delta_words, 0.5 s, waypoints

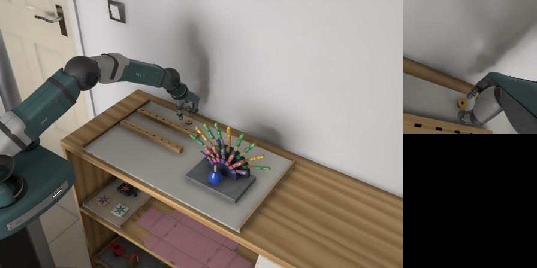R -60 1023 1419, -16 99 3, 82 11 57, 18, tips 16 24 124, 15 70 125, 6 44 73. Base. Camera 1075, 0 62 79, 100 0 0

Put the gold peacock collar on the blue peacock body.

R right 9 down 2 away 7 tipaway 10 cw 8 tipright 2 open 1t499499500i499501500m500500501 B500500500
